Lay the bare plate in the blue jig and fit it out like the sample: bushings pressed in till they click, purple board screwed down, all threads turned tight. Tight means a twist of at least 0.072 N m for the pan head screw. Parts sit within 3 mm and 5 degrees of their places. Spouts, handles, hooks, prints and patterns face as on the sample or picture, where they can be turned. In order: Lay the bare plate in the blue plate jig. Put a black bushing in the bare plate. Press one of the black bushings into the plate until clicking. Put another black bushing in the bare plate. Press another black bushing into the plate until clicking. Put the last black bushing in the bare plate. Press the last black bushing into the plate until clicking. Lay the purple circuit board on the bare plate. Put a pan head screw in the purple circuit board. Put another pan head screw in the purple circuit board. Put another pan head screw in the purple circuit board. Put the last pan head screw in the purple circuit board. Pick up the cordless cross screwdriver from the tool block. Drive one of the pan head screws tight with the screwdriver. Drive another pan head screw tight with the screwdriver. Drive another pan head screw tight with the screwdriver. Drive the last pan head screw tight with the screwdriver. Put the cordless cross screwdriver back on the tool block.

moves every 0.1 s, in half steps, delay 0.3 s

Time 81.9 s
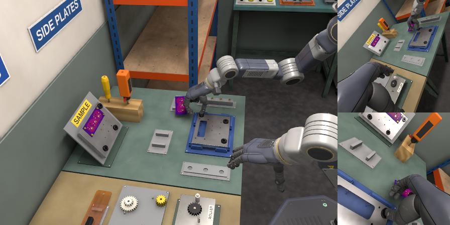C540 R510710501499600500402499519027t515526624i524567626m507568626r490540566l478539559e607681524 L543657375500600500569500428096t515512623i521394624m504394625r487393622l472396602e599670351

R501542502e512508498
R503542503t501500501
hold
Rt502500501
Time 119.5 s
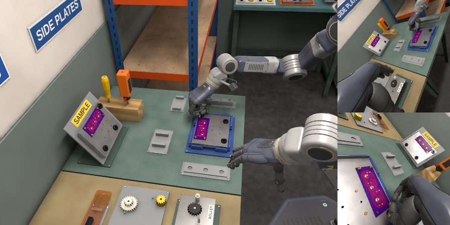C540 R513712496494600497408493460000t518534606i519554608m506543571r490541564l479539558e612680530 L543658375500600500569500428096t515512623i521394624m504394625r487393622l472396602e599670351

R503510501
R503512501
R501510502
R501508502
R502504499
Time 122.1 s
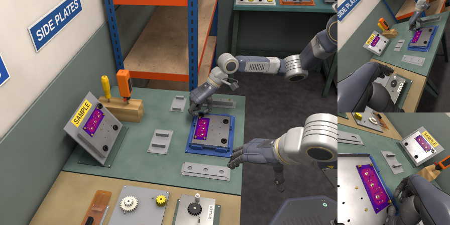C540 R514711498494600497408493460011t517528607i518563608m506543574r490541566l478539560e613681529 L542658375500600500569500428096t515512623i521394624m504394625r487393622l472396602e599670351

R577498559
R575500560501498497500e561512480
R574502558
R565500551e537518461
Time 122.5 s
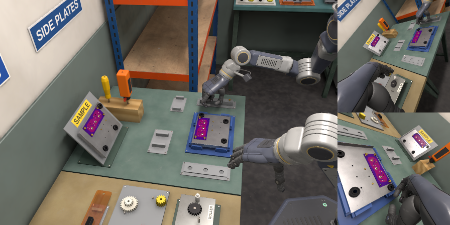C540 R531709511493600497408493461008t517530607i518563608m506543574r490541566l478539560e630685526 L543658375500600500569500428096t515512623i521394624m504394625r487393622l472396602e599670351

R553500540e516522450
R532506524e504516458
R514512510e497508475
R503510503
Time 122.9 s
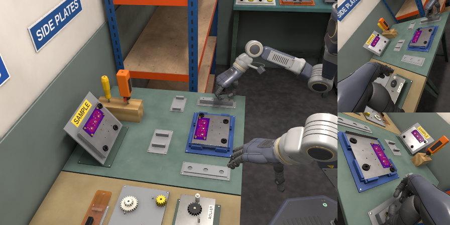C540 R545710522494600498409493460008t517530607i518563608m506543574r490541566l478539560e639689517 L543658375500600500569500428096t515512623i521394624m504394625r487393622l472396602e599670351

hold
hold
hold
R503506497
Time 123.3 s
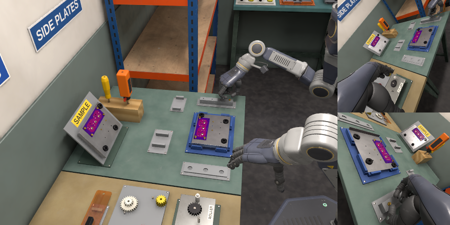C540 R546712524495600498409494460008t517530607i518563608m506543574r490541566l478539560e638690514 L542658375500600500569500428096t515512623i521394624m504394625r487393622l472396602e599670351

R505512496500502500500e497508475
R504514499e496510472
R504510499e497506480
R502506499
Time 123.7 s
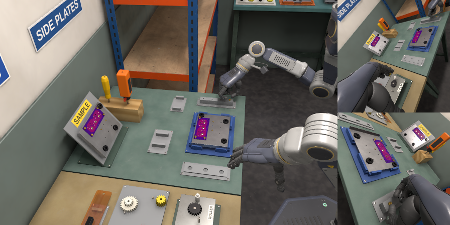C540 R546713523495600498409494460008t517530607i518563608m506543574r490541566l478539560e638691513 L543658375500600500569500428096t515512623i521394624m504394625r487393622l472396602e599670351

R502502499
hold
hold
Rt500503499i500496500
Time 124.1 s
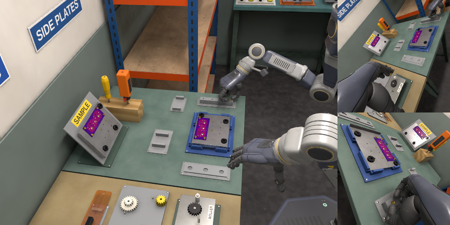C540 R547715523495600498408494460008t517530607i518563608m506543574r490541566l478539560e638692509 L543658375500600500569500428096t515512623i521394624m504394625r487393622l472396602e599670351

Rt500504499i500495500
hold
Rt500503500i501495500
Ri501495500
Rt500502500i501495500
Rt500502500i500495500
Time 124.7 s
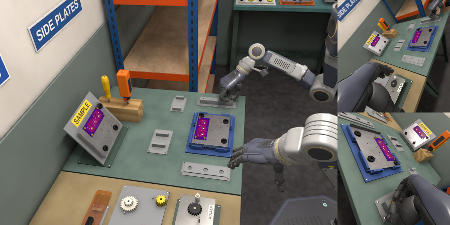C540 R547715523495600498408494460003t517534606i518559608m506543574r490541566l478539560e638692509 L543658375500600500569500428096t515512623i521394624m504394625r487393622l472396602e599670351

Rt500499499i500499499
Rm500500499r500500499l500500499
Rm500500498l500500498
Rt500501500i500499500r500500498
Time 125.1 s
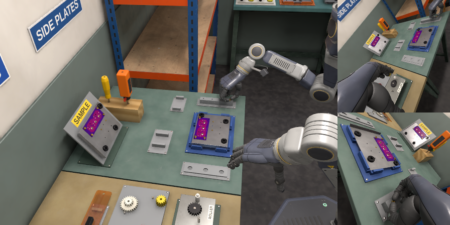C540 R547715523495600498408494461000t517535607i519555608m506543574r490541566l478539560e638692509 L543658375500600500569500428096t515512623i521394624m504394625r487393622l472396602e599670351

Rm500500498
hold
hold
hold
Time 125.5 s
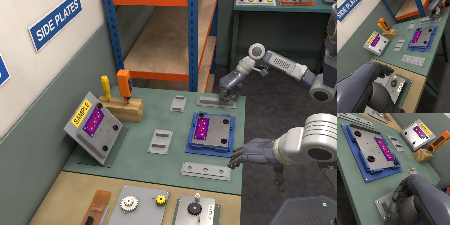C540 R547715523495600498408494460000t517534606i519554608m506543572r490541564l478539558e638692509 L543658375500600500569500428096t515512623i521394624m504394625r487393622l472396602e599670351

R500494500
R500488500e494502500
R502478499501500502500i500498499e490502495
R498474494t500501499e487500498
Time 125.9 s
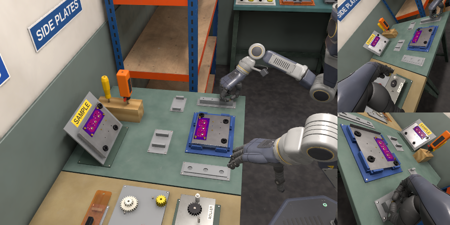C540 R547714523495600498408494461000t517535606i519554608m506543571r491541564l478539558e638692509 L543658375500600500569500428096t515512623i521394624m504394625r487393622l472396602e599670351

R483480476e482500504
R463488458
R446494439
R437498427
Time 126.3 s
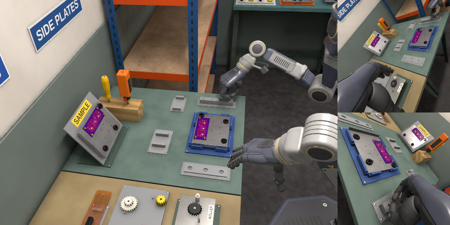C540 R546711523494600498408494461000t517535606i519554608m506543571r491541564l478539558e636692509 L543658375500600500569500428096t515512623i521394624m504394625r487393622l472396602e599670351

R434498424
R435498426
R444502435
R458504449
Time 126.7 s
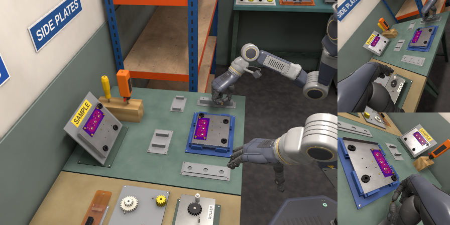C540 R533709508495600498408494460000t517535606i519554608m506543571r491541564l478539558e627690515 L542658375500600500569500428096t515512623i521394624m504394625r487393622l472396602e599670351

R476510470
R491514488
R499510498
R503502501
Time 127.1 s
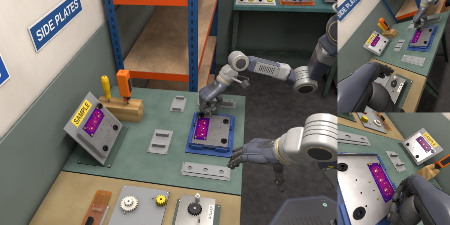C540 R522710496495600498408494460000t517535606i519554608m506543571r491541564l478539558e620688518 L542658375500600500569500428096t515512623i521394624m504394625r487393622l472396602e599670351

hold
hold
R503504501
R502508499
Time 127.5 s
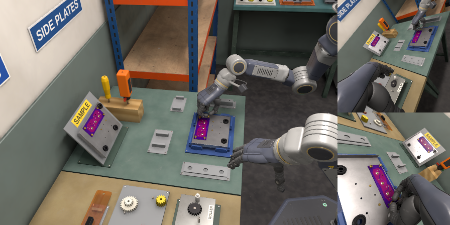C540 R521712495494600498408494460000t517535606i519554608m506543571r491541564l478539558e619688518 L543658375500600500569500428096t515512623i521394624m504394625r487393622l472396602e599670351

R502510499
R502512499
R503510501
R503504501
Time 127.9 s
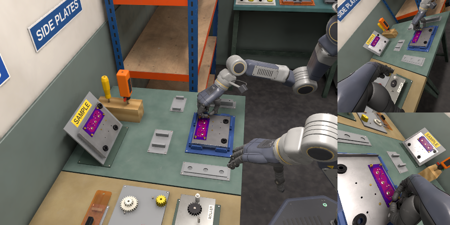C540 R521713494494600498408494460000t517535606i519554608m506543571r491541564l478539558e620688517 L543658375500600500569500428096t515512623i521394624m504394625r487393622l472396602e599670351

hold
R500500500
hold
hold
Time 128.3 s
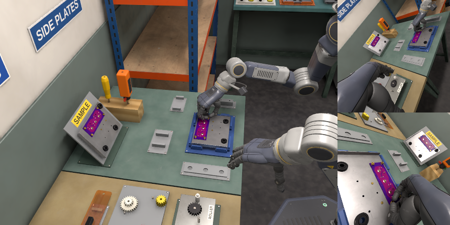C540 R521715495494600498408494460000t517535606i519554608m506543571r491541564l478539558e620689517 L543658375500600500569500428096t515512623i521394624m504394625r487393622l472396602e599670351

R503500501
hold
Rt500501500i500499500
Rt500499500i500499500
Rt500498500i500502500
Rt500497500i500503500
Rt500496500i499505500
Rt500496500i499508500m500500501r500500501l500500501
Rt500499500m500500502r500500502
hold
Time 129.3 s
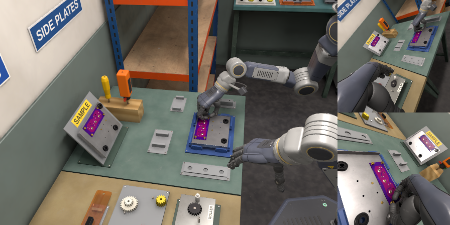C540 R521715495494600498408494460003t517532606i519556608m506543571r491541564l478539558e620689517 L542658375500600500569500428096t515512623i521394624m504394625r487393622l472396602e599670351

Rm500500502l501500501
hold
R502494499
R502484499
R502468499
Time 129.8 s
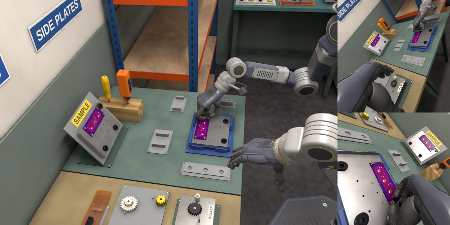C540 R521715495494600498408494460008t517531606i518563608m506543574r491541566l479539559e620689517 L543658375500600500569500428096t515512623i521394624m504394625r487393622l472396602e599670351

R500450500501498502500e481486524
R499440496503494503500e475482530
R497438492507492506500e472480527
R493444488510486509500
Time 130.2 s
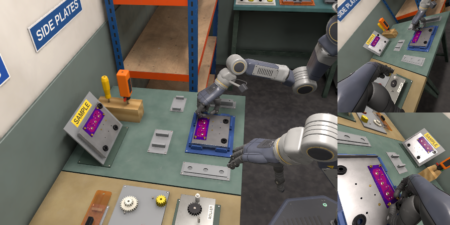C540 R521708494493600498409493460008t517531606i518563608m506543574r491541566l479539559e618687519 L543658375500600500569500428096t515512623i521394624m504394625r487393622l472396602e599670351

R489458483514480514500
R486468480517478517500
R486472480517476517500
R486472480517476517500
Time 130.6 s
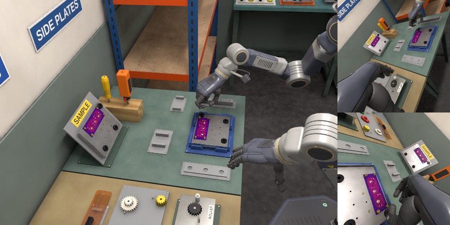C540 R519697492486599505414490450008t517531606i518563608m506543574r491541566l479539559e613684524 L543658375500600500569500428096t515512623i521394624m504394625r487393622l472396602e599670351

R486474480519476517500
R486474480520476518500
R486474480518476519500
R487474481517476517500
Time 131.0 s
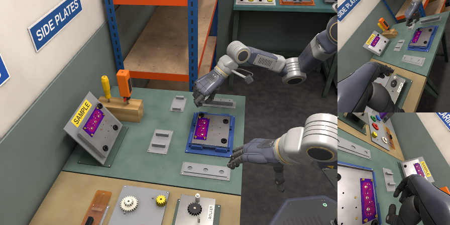C540 R515691488472595515426488434008t517531606i518563608m506543574r491541566l479539559e609681526 L543658375500600500569500428096t515512623i521394624m504394625r487393622l472396602e599670351

R487474481517476517500
R487474481518476519500
R489474481517476517500
R487474481517476517500
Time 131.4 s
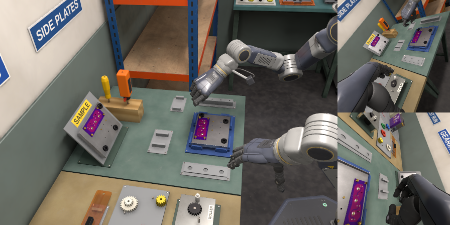C540 R511686484458589520439489421008t517531606i518563608m506543574r491541566l479539559e607679528 L543658375500600500569500428096t515512623i521394624m504394625r487393622l472396602e599670351

R487476481517476517500
R488478483517476517500
R488480485514480514500
R491484488510486511500e485482512
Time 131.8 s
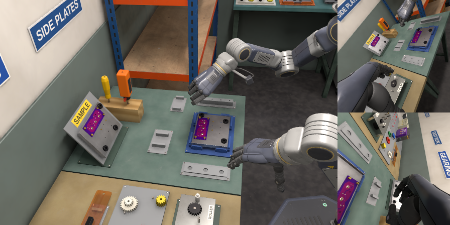C540 R507679480441578522459494409008t517531606i518563608m506543574r491541566l479539559e602675531 L543658375500600500569500428096t515512623i521394624m504394625r487393622l472396602e599670351

R497490492507492506500
R499494498503496503500
hold
hold
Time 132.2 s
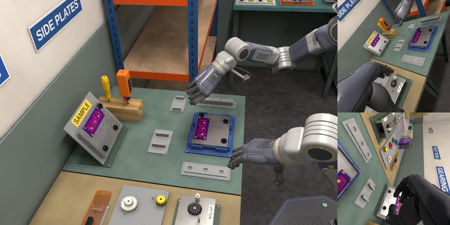C540 R504676477433571521469499405008t517531606i518563608m506543574r491541566l479539559e600672533 L542658375500600500569500428096t515512623i521394624m504394625r487393622l472396602e599670351

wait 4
R503498501
hold
hold
hold
Rt500499502i500501502m500500501
Rt501493510i499509511m499501512
Rt501481517i500524517m498512533
Rt499467516i503534514m499542547
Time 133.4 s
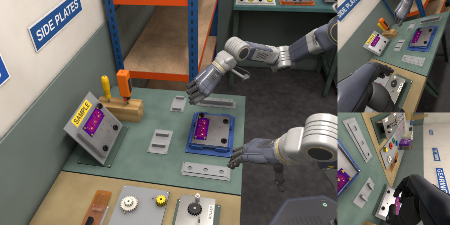C540 R504675477432570521470500405008t517530606i518564608m506543574r491541566l479539559e599671533 L543658375500600500569500428096t515512623i521394624m504394625r487393622l472396602e599670351

Rt499468508i506531505m500555538
Rt498477500i506517499m502549517
Rt498488498i504507498m502527502
Rm501512499
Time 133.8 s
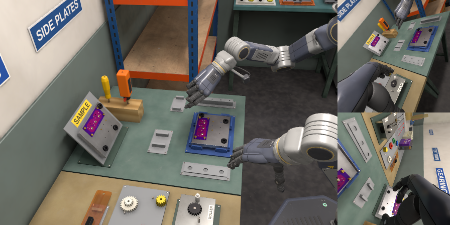C540 R504675477432570521470500405060t518505625i519594627m504566617r491541566l479539559e599671533 L543658375500600500569500428096t515512623i521394624m504394625r487393622l472396602e599670351

hold
hold
B504500504
B514499516
